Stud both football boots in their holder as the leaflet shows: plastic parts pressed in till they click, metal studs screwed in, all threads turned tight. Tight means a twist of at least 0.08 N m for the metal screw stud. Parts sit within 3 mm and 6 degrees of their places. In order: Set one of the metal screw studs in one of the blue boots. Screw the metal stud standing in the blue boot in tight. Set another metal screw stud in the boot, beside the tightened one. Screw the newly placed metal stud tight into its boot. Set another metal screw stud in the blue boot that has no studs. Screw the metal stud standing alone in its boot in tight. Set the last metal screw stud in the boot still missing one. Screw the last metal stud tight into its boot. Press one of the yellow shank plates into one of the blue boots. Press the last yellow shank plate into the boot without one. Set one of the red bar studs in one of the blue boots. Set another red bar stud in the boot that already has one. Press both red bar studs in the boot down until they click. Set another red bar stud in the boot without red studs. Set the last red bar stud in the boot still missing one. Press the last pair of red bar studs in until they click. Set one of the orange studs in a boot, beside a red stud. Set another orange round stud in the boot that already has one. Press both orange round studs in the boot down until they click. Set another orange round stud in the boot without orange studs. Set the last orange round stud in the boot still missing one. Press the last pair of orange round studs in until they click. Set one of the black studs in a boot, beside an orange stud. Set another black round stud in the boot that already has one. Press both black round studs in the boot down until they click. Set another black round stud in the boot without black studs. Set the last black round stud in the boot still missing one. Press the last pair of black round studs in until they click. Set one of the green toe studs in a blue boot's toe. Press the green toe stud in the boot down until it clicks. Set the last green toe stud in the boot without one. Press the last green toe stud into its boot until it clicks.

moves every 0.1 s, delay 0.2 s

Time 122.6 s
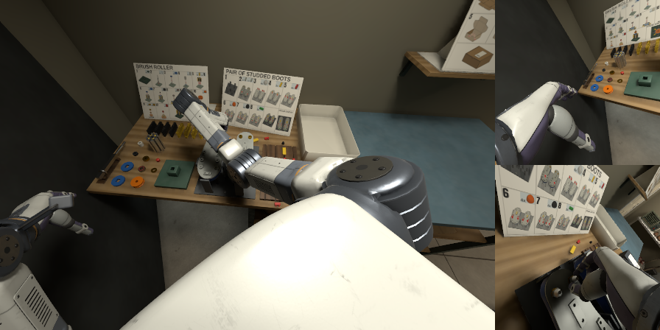C554 R468635392500600500590500543008t514530624i516561625m507545563r490542556l478542551e498606321 L389605286496598520568518429096t515512623i521394624m504394625r487393622l472396602e412626207 E460554

R501499500500440501500i499502500m500497504r501497503l500498504e553526496
R500500500500439501500m500499507r500499506l500499503e559519502
R500501500500439501500i500501500m499500504r500500504l501500503
R500501500500439501500i500501500m499500503r500499503l501500503
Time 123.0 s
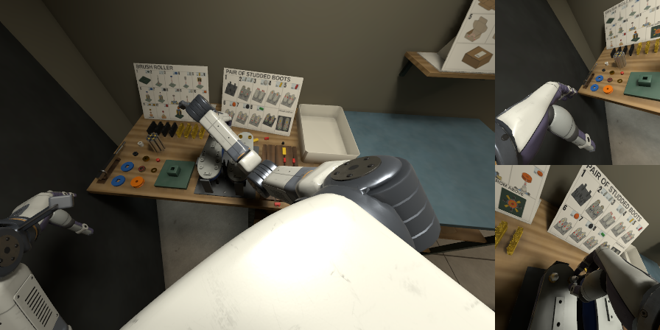C554 R468635392500600499537500593010t514529624i515564625m507543566r490540559l478540554e514616318 L389605286496598520568518429096t515512623i521394624m504394625r487393622l472396602e412626207 E460554

R500500500500440501500m500500502r500500502
R500499500499440501500m500500502r500500502
R500499501499440501500m500500502r500500502l500500502
R500499501499440501500m500500502r500500502
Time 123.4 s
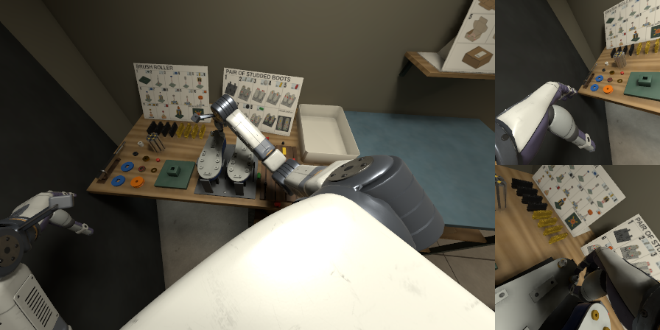C554 R468635392502600500449501586011t514529624i515565625m507543570r490540563l478540557e538618322 L389605286496598520568518429096t515512623i521394624m504394625r487393622l472396602e412626207 E460554

R499499501499440502500m500500502r500500502
R500499501498440502500m500500502l500499501
R500499501498440502500
R500499501499439501500m500501502
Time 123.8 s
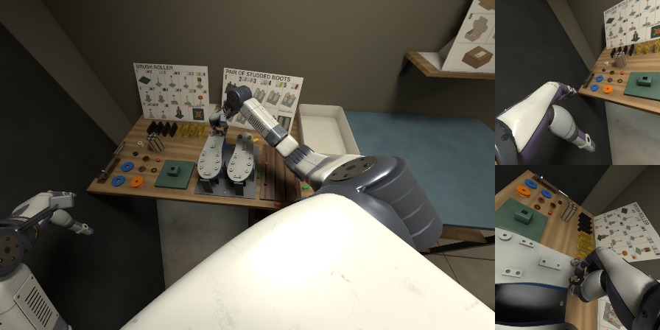C554 R468635392502600500405501532010t514529624i515565625m506543572r490540565l478540559e544611329 L389605286496598520568518429096t515512623i521394624m504394625r487393622l472396602e412626207 E460554

R499499501499443501500l501500500
R499498500499462501500
R500498500499483501500
hold
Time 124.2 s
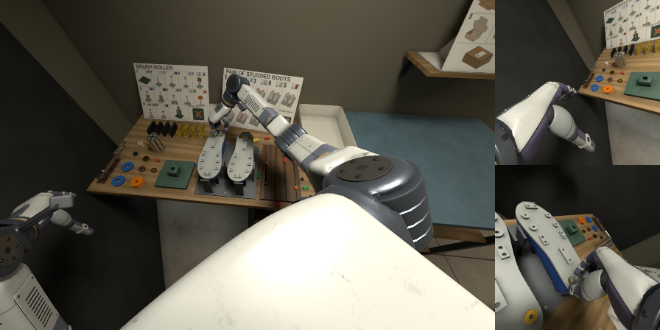C554 R468635392501600500410500457011t514529624i515565625m507544574r490540566l479539560e536598340 L389605286496598520568518429096t515512623i521394624m504394625r487393622l472396602e412626207 E460554

R501499500
hold
Rt501505500i500496500
R500502500
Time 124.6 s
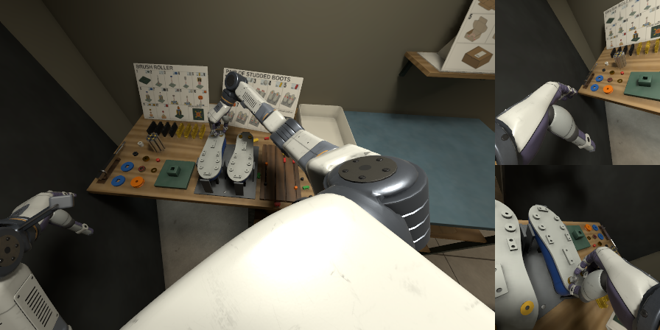C554 R468634392500600499413500450011t514529624i515565625m507544574r490540566l479539560e532595342 L389605286496598520568518429096t515512623i521394624m504394625r487393622l472396602e411626207 E460554

R500502500t500505500i500496500
R501502501t500500499i500496500
R500502501500512500500t500499500i500496500
R500502500500534499500t500502499i500499499
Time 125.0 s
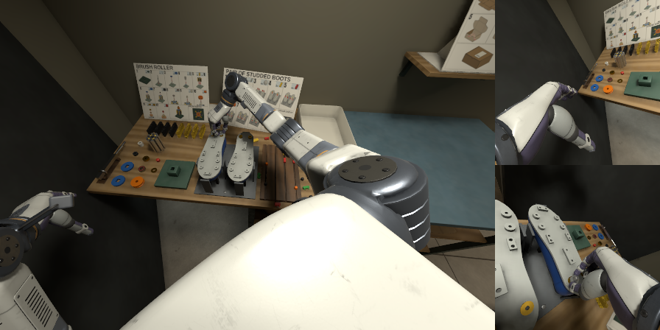C554 R468635392500600499413500450005t515532625i515561625m507544574r490540566l479539560e532595342 L389605286496598520568518429096t515512623i521394624m504394625r487393622l472396602e412626207 E460554

R501501500501552499500t501508498i501496498m500500499r500501499l500500499
R502500500501559500500t501513497i501492497m500500497r500500497l500500497
R501499500501560501500t502512497i502490497
R500500499500561501500i502489497m500500497r500500497l501500497
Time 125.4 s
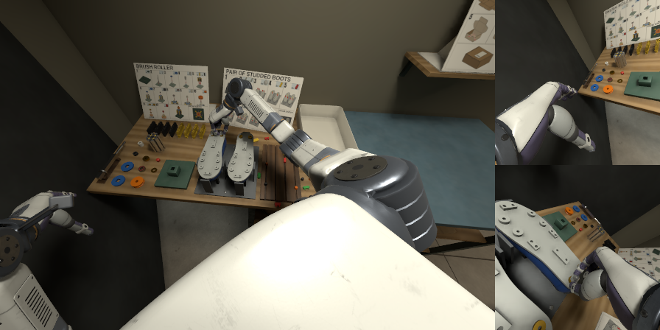C554 R468635392501600500400501506003t515534624i516561625m507544573r490540565l479539558e544605335 L389605286496598520568518429096t515512623i521394624m504394625r487393622l472396602e412626207 E460554

R499500499500560500500m500500497r500500497l501501498
R499500500500560500500m500500497r500500497l501501498
R499500500501561500500m500500497r500500497l500500498
R499500500501561499500
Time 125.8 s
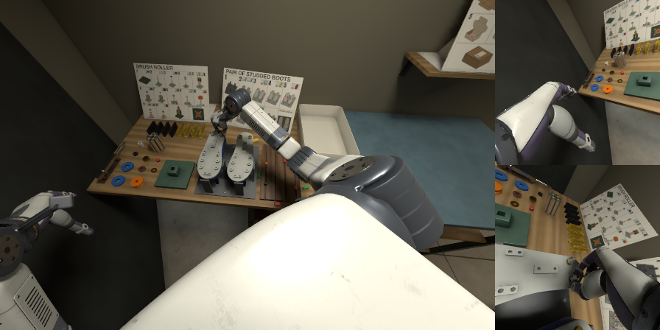C554 R468635392500600499428501569003t514534624i516560625m507544570r490540561l479540555e547612328 L389605286496598520568518429096t515512623i521394624m504394625r487393622l472396602e412626207 E460554

R499500500500561499500m500500497r500501497l500500498
R499500500500561499500
R499500500500562499500m500500497l500501498
R499500500499561498500
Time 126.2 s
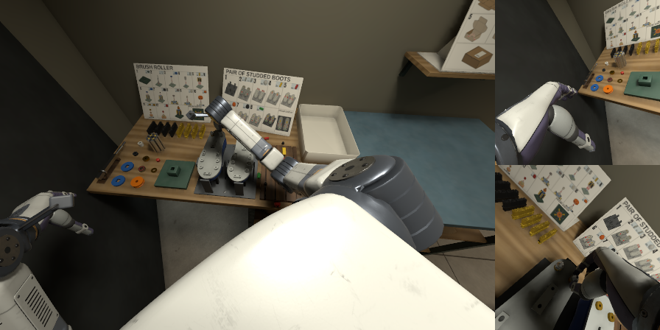C554 R468635392499600500501500600003t515534624i516559625m507544567r490540558l479540553e534618322 L389605286496598520568518429096t515512623i521394624m504394625r487393622l472396602e412626207 E460554

R500500500499559499500t503512497i501491497m500501497r500501499l500501499
R500500500499557499500
R500500500500548498500e450470500
R499500499499529498500i501492497r499501499l500501499
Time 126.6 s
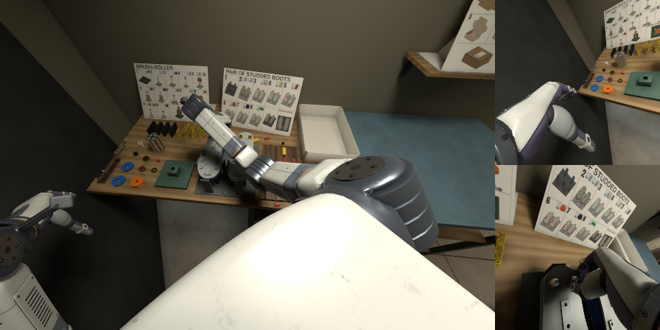C554 R469635393499600500573501568004t514533625i516559625m507545563r490541557l478541552e511613321 L389605286496598520568518429096t515512623i521394624m504394625r487393622l472396602e412626207 E460554

R498500499499511499500
hold
hold
R500499500t503511497i501492498r500501500
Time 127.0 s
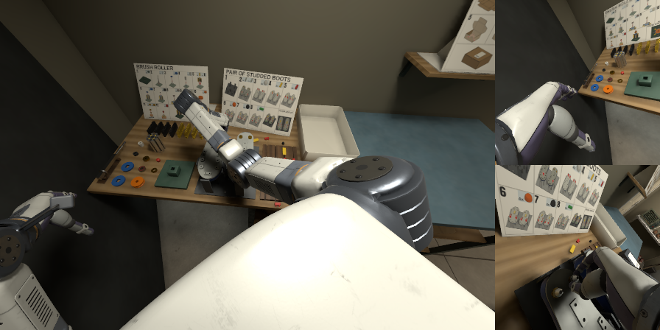C554 R469636392500600500592500539004t514533625i516559625m507545563r490542556l478542551e498606321 L389605286496598520568518429096t515512623i521394624m504394625r487393622l472396602e412626207 E460554

Rt501505499i500496499
R500498500t500499500i500501500r500499500
R500498500500497500500t500497500i500502500r500499500
R500498500500480500500t500496500i500504500
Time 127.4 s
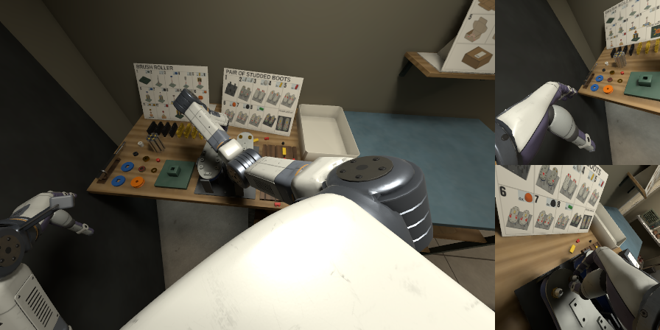C554 R468635392500600500592500539005t515533625i516560625m507545563r490543556l478542551e498605321 L389605286496598520568518429096t515512623i521394624m504394625r487393622l472396602e412626206 E460554

R500500500500461500500
R501501500499448500500t500497500i500501500m500500502r500499502l500499501
R501500500499445500500t500499500i499501500m500497504r500499504l501498505
R501500500500445500500m500499507r500499507l500498504
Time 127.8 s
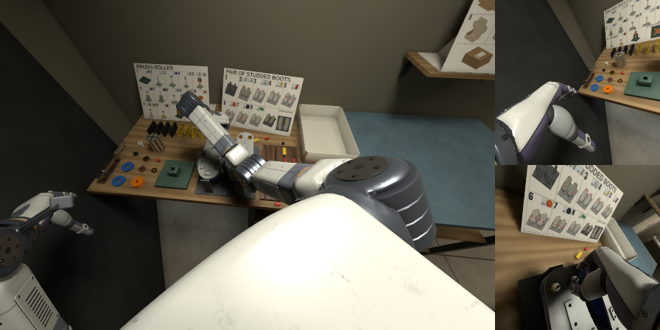C554 R468635392500600499568500574011t514528625i516564625m507545563r490541556l478542551e508613318 L389605286496598520568518429096t515512623i521394624m504394625r487393622l472396602e412626207 E460554

R499500500500446501500m500500504l501498505e552514503
R499500499500446501500m500500503r500499503l501499504
R500500500499446501500m499500502r500500502l501500504
R500500500499446501500r500500502l500500502
